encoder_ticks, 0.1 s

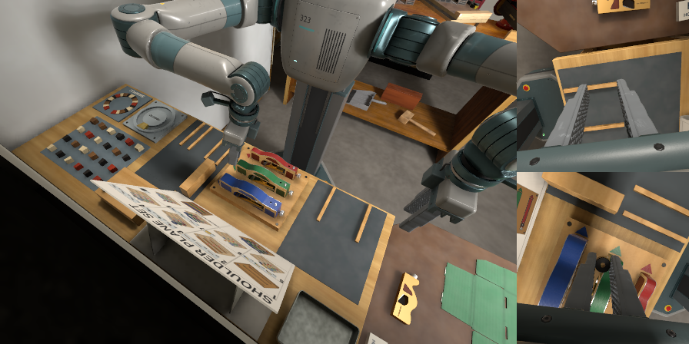R joints 93 20 -92 111 -90 98 -13, 525 -58 113, 4 -17 -98, -97 -24 0, 20. L joints 112 70 -104 118 -81 92 -44, 492 407 169, 0 0 -100, 100 -2 0, 40. Torso joints 723. Base. Camera 870 211 649, -51 -28 -81, -51 86 3
3110,2273,1005,3312,1027,3163,1900,20,3317,2846,866,3393,1130,3095,1551,40,723,0,0,2048

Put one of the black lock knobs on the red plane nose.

3110,2243,1010,3364,988,3144,1622,0,3317,2846,866,3393,1129,3095,1551,40,723,0,0,2048
